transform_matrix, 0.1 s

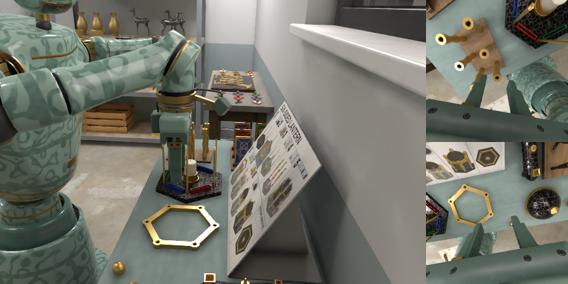R 538 -334 222, 1 0 -100, 3 -100 0, 52. L 453 175 155, 0 0 -100, -67 -74 0, 38. Base. Camera 623 -908 516, -3 92 -38, 100 4 3
right matrix: 0.999 0.034 0.009 0.538 0.034 -0.999 0.001 -0.334 0.009 0.000 -1.000 0.222; gripper: 0.052
left matrix: 0.742 -0.671 -0.002 0.453 -0.671 -0.742 0.001 0.175 -0.002 0.000 -1.000 0.155; gripper: 0.038
base: 0.000 0.000 0.000

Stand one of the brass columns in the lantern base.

right matrix: 0.999 0.034 0.009 0.538 0.034 -0.999 0.000 -0.333 0.009 0.001 -1.000 0.222
left matrix: 0.742 -0.671 -0.002 0.452 -0.671 -0.742 0.001 0.175 -0.002 0.000 -1.000 0.150
